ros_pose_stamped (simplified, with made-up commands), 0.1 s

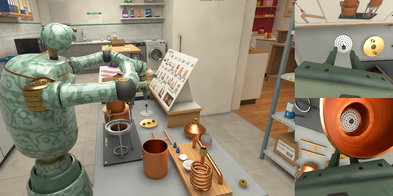R 463 14 170, 0 0 -100, -54 84 0, 26. L 592 195 121, 15 -4 -99, -26 -96 0, 40. Base. Camera 355 -977 582, 19 91 -36, 98 -22 -3
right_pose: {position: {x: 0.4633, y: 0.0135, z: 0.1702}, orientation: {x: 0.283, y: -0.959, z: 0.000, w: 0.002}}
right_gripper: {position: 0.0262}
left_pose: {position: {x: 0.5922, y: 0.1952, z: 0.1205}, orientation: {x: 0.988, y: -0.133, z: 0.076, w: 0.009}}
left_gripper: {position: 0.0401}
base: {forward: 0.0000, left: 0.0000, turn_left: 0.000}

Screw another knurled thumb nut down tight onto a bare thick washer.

right_pose: {position: {x: 0.4638, y: 0.0136, z: 0.1706}, orientation: {x: 0.029, y: -1.000, z: 0.001, w: -0.002}}
right_gripper: {position: 0.0124}
left_pose: {position: {x: 0.5922, y: 0.1952, z: 0.1203}, orientation: {x: 0.988, y: -0.133, z: 0.075, w: 0.009}}
base: {forward: 0.0000, left: 0.0002, turn_left: 0.000}
